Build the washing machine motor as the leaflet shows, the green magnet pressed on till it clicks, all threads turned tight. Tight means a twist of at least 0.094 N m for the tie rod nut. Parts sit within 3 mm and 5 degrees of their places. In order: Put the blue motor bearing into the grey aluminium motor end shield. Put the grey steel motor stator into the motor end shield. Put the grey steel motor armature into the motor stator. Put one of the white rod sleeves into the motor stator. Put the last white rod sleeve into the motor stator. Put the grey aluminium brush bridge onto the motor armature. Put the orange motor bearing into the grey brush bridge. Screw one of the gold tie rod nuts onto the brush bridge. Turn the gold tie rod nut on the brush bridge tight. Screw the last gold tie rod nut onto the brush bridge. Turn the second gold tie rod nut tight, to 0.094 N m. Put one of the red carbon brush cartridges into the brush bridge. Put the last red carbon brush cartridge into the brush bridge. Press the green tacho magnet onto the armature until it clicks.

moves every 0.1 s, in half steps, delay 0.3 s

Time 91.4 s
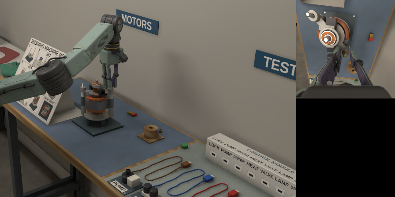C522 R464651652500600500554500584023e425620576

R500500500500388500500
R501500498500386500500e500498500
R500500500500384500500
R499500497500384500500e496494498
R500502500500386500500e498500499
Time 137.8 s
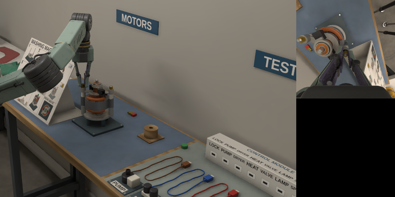C522 R435651655500600500400500498012e418612569

R502500501500616500500e505508503
R502500501500616500500e502502501
R502500501500614500500e500498500
R502500501500616500500e498496499
R502500501500614500500e497496501
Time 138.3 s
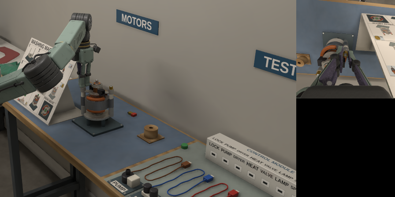C522 R435651655500600500439500579012e418613569

R502500501500614500500e499498502
R502500501500618500500e504504502
R503500499500614500500e505506503
R503500499500612500500e497496501
R503500499500606500500e495490502
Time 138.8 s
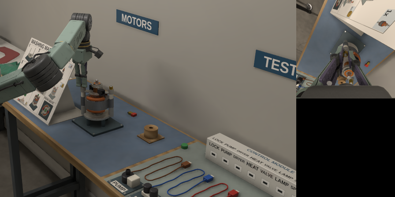C522 R435651655500600500537500593012e417612569

R503500499500590500500e496492500
R503500499500556500500
hold
hold
hold
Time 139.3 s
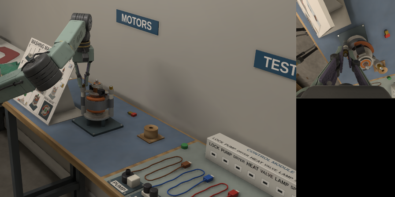C522 R436651655500600500598500518012e417611569

R502500501498500499511
hold
hold
hold
hold
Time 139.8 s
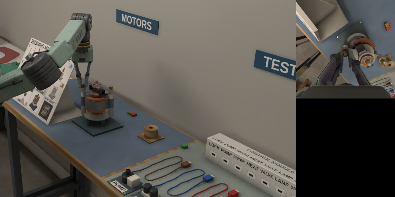C522 R436651655500600500599500513014e416611569

hold
R498500499500480500500
R498500499500446500500e521534502
R500500500500416500500
R500500500500394500500e528544508
R500500500499386502500e513520505
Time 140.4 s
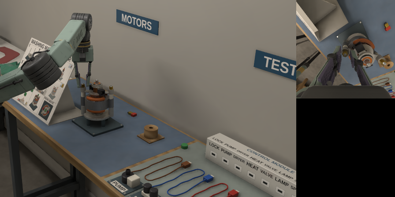C522 R436651655501600500597500523023e418613569

R498500499500384500500e502502501
R500500500500386500500e500500500
R500500500500386500500e502504501
R500500500500384500500e499498502
R500500500500384500500e495490497
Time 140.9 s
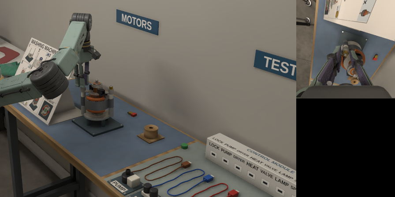C522 R435651655500600500537500593023e422619570

R499500497500384500500e500502500
R499500497500384500500e502504501
R500500500500386500500e498498499
R500498500500384500500e502502501
R500500500500382500500e502504501
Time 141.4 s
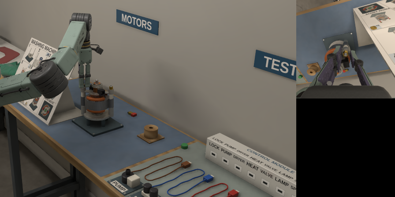C522 R435651654500600500438500578023e422619570

R502500501500386500500e496494498
R500500500500384500500e495492497
R501500498500386500500e501502498
R501500498500384500500e503506499
R502500501500384500500e500500500
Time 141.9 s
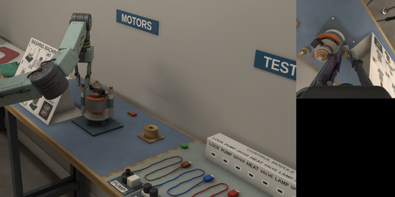C522 R436650655500600500401500486023e421618570

R500500500500386500500e502502501
R500500500500384500500e500500500
R500500500500384500500e499498502
R502500501500384500500e501500503
R502498501500392500500e501498503
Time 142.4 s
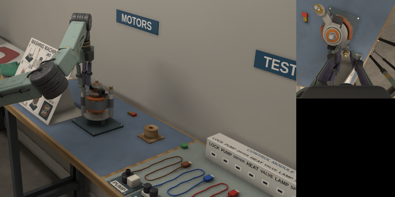C522 R436650654500600500462500408023e422619570

R500500500500400500500e502502501
R500500500500426500500e498496499
R499500502500464500500
hold
hold
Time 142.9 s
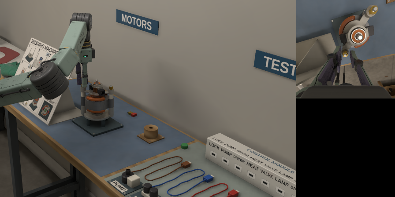C522 R436650654500600500548500412023e422619570

hold
R501500498500500500477
hold
R500500500
hold
hold
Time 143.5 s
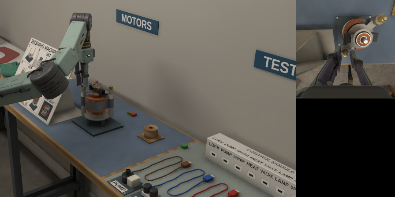C522 R436650654500600500561500421017e422619570

hold
hold
hold
R501500498500520500500
R501500498500554500500
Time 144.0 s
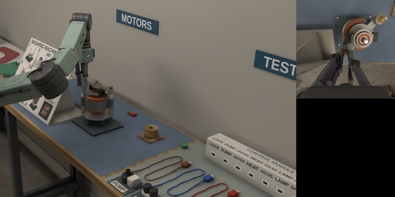C522 R436651655500600500561500421012e422619570

R501500498500584500500
R501500498500604500500e478468495
R501500498500614500500e488482498
R501500498500616500500e494492499
R500500500498616499500e500500500
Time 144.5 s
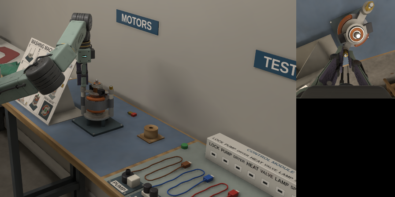C522 R436651655500600500513500401012e418613569

R500500500500618500500e505506503
R500500500500616500500e504506500
R500500500500616500500e498496499
R500500500500618500500e497496501
R500500500500616500500e498498499
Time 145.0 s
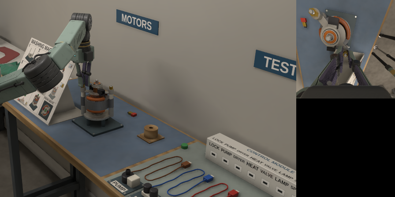C522 R436651654500600500421500439012e418613569

R500500500500616500500e500500500
R500500500500614500500e502502501
R502500501500616500500e504506502
R502500501500614500500e497494501
R502500501500616500500e496492500
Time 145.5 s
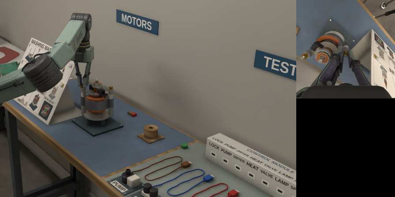C522 R435651655500600500408500539012e418612569

R502500501500616500500e502502501
R502500501500614500500e504506502
R502500501500616500500e502500501
R502500501500616500500e502500501
R503500499500618500500e504506502
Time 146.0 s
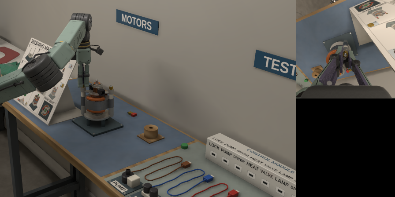C522 R435651655500600500487500599012e418612569

R503500499500616500500e497496501
R503500499498614499500e497494501
R503500499498610499500e497494501
R503500499500600500500e497496501
R503500499500574500500
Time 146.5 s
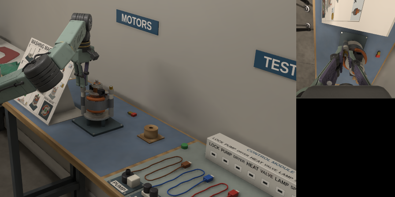C522 R435651655500600500579500561012e417612569

R503500499500536500500
hold
hold
R501500498500500500511
hold
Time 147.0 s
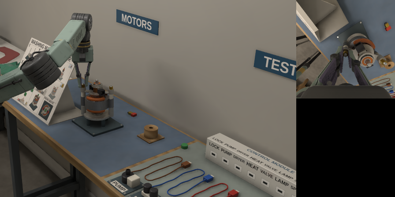C522 R436651655500600500599500513012e416610569

hold
hold
R500500500498494499500
R500500500498464499500e516522504
R499500502500428500500
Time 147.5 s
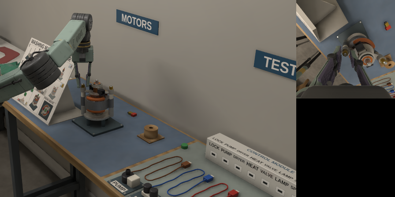C522 R436651655500600500599500513023e416610569

R499500502502402501500
R500500500500392500500e518528505
R500500500500388500500e511516506
R498500499498386499500e505506503
R500500500500384500500e498496499
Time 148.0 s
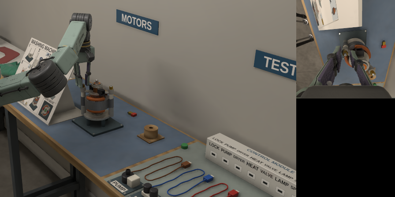C522 R436651655500600500578500563023e421617570

R500500500500386500500e500500500
R498500499500386500500e502504501
R500500500500386500500e498498499
R500500500500384500500e495490497
R501500498500384500500e500500500
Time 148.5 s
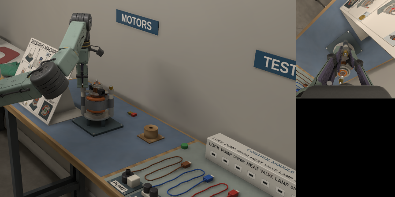C522 R435651655500600500476500597023e422619570

R501500498500386500500e501504498
R500500500500382500500e498498499
R500498500500382500500e502502501
R500500500500384500500e502502501
R501500498500386500500e498498499
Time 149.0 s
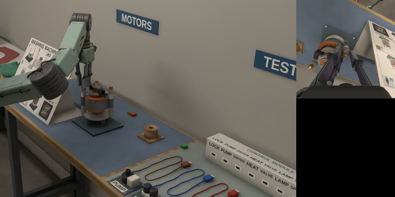C522 R436651655500600500404500528023e422619570

R501500498500388500500e496496498
R500500500500384500500e500500500
R502500501500386500500e500500500
R502500501500384500500e502502501
R500500500500384500500e501500503
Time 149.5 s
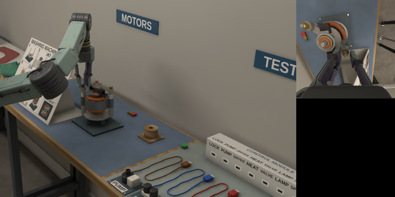C522 R436651654500600500427500431023e422619570

R500500500500386500500e501500503
R500500500500386500500e501500503
R500500500500394500500e497494501
R499500502500410500500
R500500500500446500500
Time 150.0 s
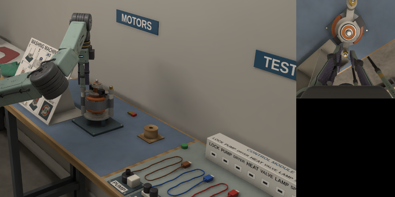C522 R436651654500600500523500403023e422619570

R502500501500478500500
hold
hold
R500500500500502500477
hold
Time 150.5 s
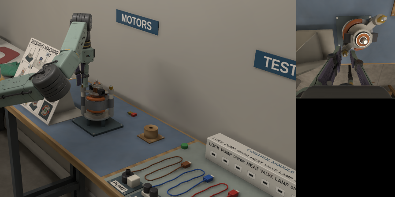C522 R436650655500600500561500421023e423621571

hold
hold
hold
hold
hold
hold
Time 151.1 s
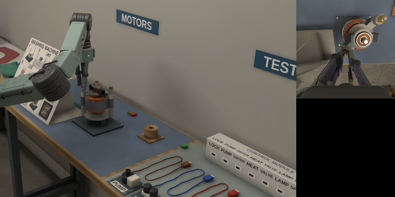C522 R436651655500600500561500421012e423621571

R501500498500504500500
R501500498500522500500e488482496
R501500498500548500500
R501500498500576500500
R499500497500596500500
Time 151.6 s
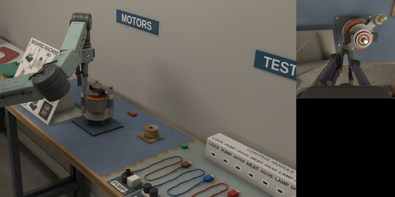C522 R436651655500600500560500420012e423621571

R499500497500602500500e484474496
R498500499500608500500e496492500
R498500499500608500500e497494501
R500500500500604500500e499498502
R500500500500586500500e497496501
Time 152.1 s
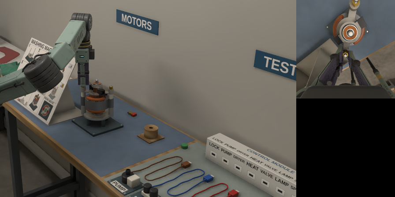C522 R436651655500600500488500401012e418613569

R500500500500566500500e500500500
R500500500500536500500
hold
R500500500500502500500
hold
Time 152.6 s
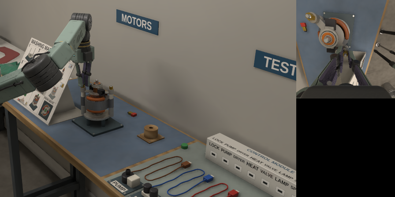C522 R436651654500600500423500437012e417612569

R500500500500504500500
R500500500500520500500e504504502
R500500500500540500500e508512502
R500500500500564500500e500500500
R500500500500582500500e498498499
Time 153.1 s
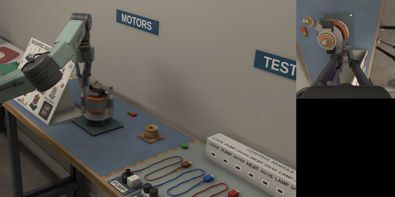C522 R436651654500600500420500441012e417612569

R500500500500592500500e500500500
R502500501500594500500e502502501
R503500499500592500500e498498499
R503500499500590500500e496496498
R501500498500592500500e503506499
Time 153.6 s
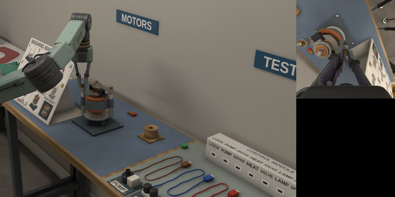C522 R435651655500600500400500503012e418613569

R501500498498594499500e497496501
R500500500498594499500e499496502
R501500498498596499500e497494501
R501500498500594500500e501502498
R499500497500590500500e503506499
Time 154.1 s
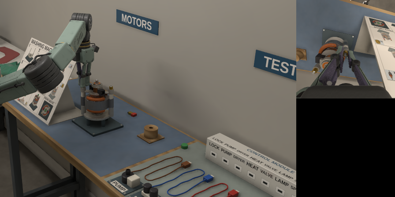C522 R435651655500600500433500575011e418612569

R496500498500576500500e504508500
R496500498500558500500
R498500499499532502500
hold
hold
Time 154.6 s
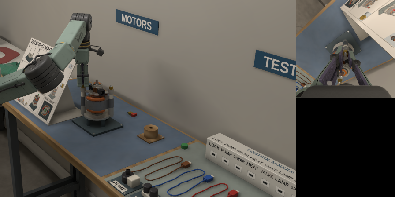C522 R436651655501600501503499600012e418613569

R500500500498522499500e502500501
R500500500498546499500e506508501
R500500500500558500500
R500500500502556501500e498500499
R500500500500536500500
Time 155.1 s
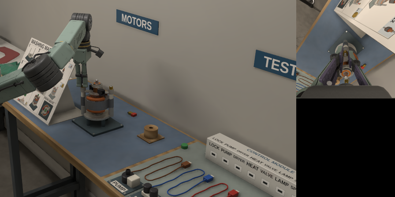C522 R436651655500600500523500597012e418613569

R498500499500514500500
hold
hold
R498500499499524502500e502500501
R500500500499548502500e507508504
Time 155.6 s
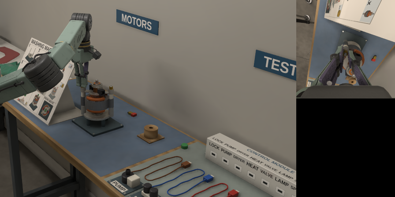C522 R436651655500600500551500586012e417612569

R497500501500558500500
R497500501500554500500e491486500
R499500502500536500500
R500500500
hold
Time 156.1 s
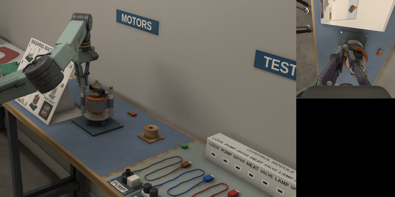C522 R436651655500600500575500566012e417611569

hold
R500500500500524500500e508512502
R500500500500546500500e506508501
R500500500500558500500e502500501
R500500500500554500500e496494500
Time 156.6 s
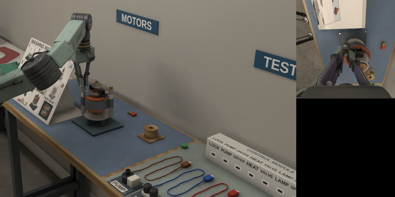C522 R436651655500600500582500557011e417611569

R500500500500536500500
hold
hold
R500500500500500500512
hold
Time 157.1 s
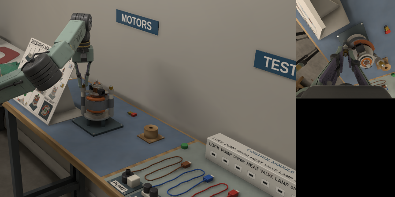C522 R436651655500600500598500519011e417611569

hold
hold
R500500500500496500500
R500500500500476500500
R500500500500450500500
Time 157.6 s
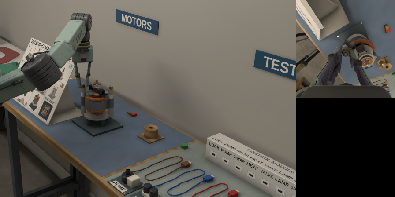C522 R436651655500600500598500519023e417611569

R500500500500420500500
R500500500500398500500e523534508
R500500500500390500500e519526508
R499498502500388500500e507508504
R498500499500386500500e497496501
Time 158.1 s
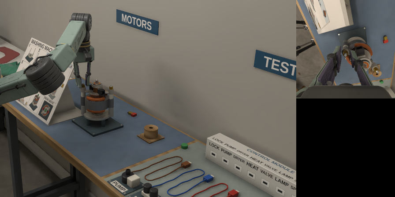C522 R436651655500600500581500559023e421618570

R498500499498386499500e500500500
R501500498500388500500e500500500
R500500500500392500500e496494498
R500500500500408500500e496494498
R498500499500428500500
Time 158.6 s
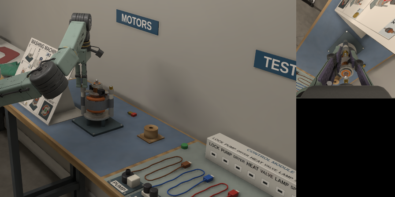C522 R435650655500600500491500600023e422619570

R501500498500462500500
R500500500500486500500
hold
hold
R502500501500500500477
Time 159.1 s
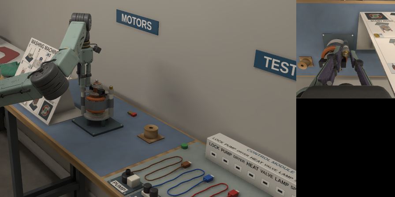C522 R436651654500600500435500576023e422620570

hold
R500500500
hold
hold
hold
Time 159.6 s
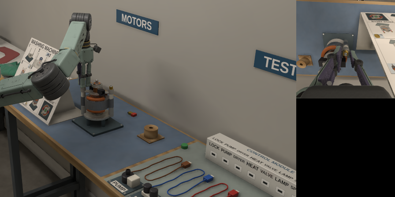C522 R436650655500600500434500575017e422620571

hold
hold
R501500498500504500500
R501500498500524500500
R501500498500546500500
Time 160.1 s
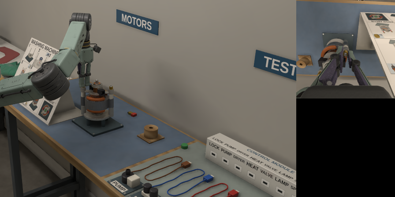C522 R435650655500600500434500575011e422620571

R501500498498558499500
R499500497498558499500
R499500497500538500500
hold
hold
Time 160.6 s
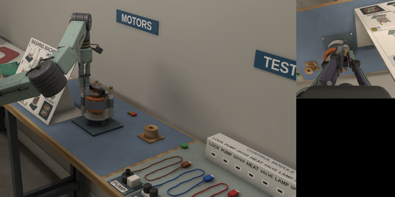C522 R436650655500600500459500591012e419615569

R496500498497504501510
hold
hold
hold
R501500498500500500500
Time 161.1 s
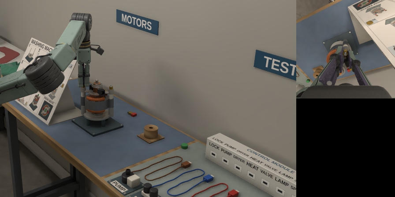C522 R436651655500600500471500596014e419613569

hold
R500500500
hold
hold
R502478501500496500513
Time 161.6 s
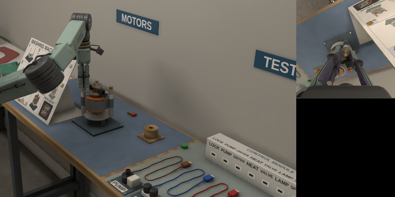C522 R435651655500600500471500596023e418613569

R506456506500490500500
R518438525500476500500
R527434548500460500500
R517452575500448500500
R498476598500444500500
R475502611500444500500
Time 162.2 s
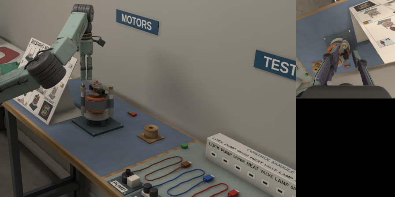C522 R438641658500600500459500591036e419611573

R458520618501446498500
R446532619501448498500
R440534613501452498500
R438538610502452501500
R439540608502452501500
